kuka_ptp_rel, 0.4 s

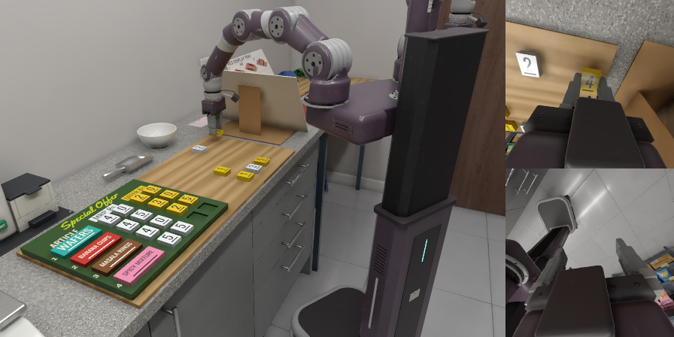R joints 82 -5 8 132 0 46 -82, 97 -431 1223, 0 0 -100, 0 -100 0, 94. L joints 11 60 22 55 1 43 20, 565 281 968, 0 -1 -100, 52 -85 1, 33. Torso joints 872. Base. Camera -715 901 1493, 76 -47 -44, -53 -85 -2

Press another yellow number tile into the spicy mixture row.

R: PTP_REL {A1 -0.11, A2 -0.01, A3 -0.01, A4 0.00, A5 -0.03, A6 0.01, A7 0.13}
L: PTP_REL {A1 6.38, A2 -14.62, A3 7.55, A4 14.59, A5 0.04, A6 -7.40, A7 -6.53}
L: GRIP(0.0)
